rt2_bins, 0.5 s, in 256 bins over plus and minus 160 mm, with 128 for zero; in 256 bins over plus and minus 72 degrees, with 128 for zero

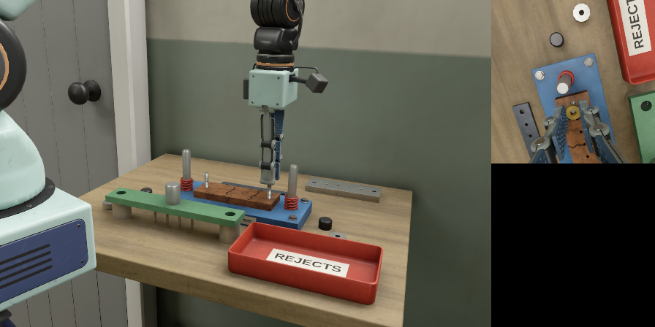R 483 -62 92, 0 -1 -100, -95 -32 0, 19. Base. Camera -134 -499 355, 74 59 -31, 63 -77 3

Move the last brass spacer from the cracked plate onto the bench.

0 95 87 144 128 128 128 255 128 128 128
